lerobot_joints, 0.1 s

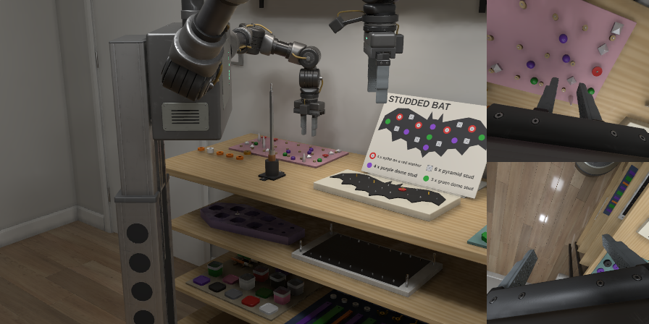R joints -27 142 34 98 -77 44 131, 477 -416 450, 0 0 -100, 0 100 0, 110. L joints 89 80 -106 90 -73 0 -23, 386 621 102, 0 0 -100, 84 -54 0, 32. Torso joints 781. Base. Camera 287 -1647 679, -6 95 -29, 100 6 -2
{"right_j1.pos": -26.9, "right_j2.pos": 142.1, "right_j3.pos": 34.1, "right_j4.pos": 97.7, "right_j5.pos": -77.2, "right_j6.pos": 43.5, "right_j7.pos": 130.7, "right_grip.pos": 100, "left_j1.pos": 89.3, "left_j2.pos": 80.2, "left_j3.pos": -106.4, "left_j4.pos": 90.0, "left_j5.pos": -73.2, "left_j6.pos": 0.0, "left_j7.pos": -22.8, "left_grip.pos": 29, "t1.pos": 781.1, "forward.pos": 0.0, "left.pos": 0.0, "turn_left.pos": 0.0}

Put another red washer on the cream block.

{"right_j1.pos": -26.9, "right_j2.pos": 142.1, "right_j3.pos": 34.1, "right_j4.pos": 97.7, "right_j5.pos": -77.2, "right_j6.pos": 43.5, "right_j7.pos": 130.8, "right_grip.pos": 100, "left_j1.pos": 88.4, "left_j2.pos": 84.1, "left_j3.pos": -105.7, "left_j4.pos": 84.7, "left_j5.pos": -73.0, "left_j6.pos": 1.5, "left_j7.pos": -22.2, "left_grip.pos": 29, "t1.pos": 781.1, "forward.pos": 0.0, "left.pos": 0.0, "turn_left.pos": 0.0}
